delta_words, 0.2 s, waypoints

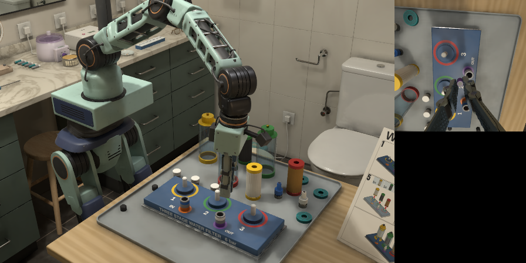R 60 659 956, -7 100 3, -31 0 -95, 14. Base. Camera 794, -1 47 88, 100 2 0

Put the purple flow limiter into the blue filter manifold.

R left 14 down 9 near 17 tipaway 0 close 3 B500500500
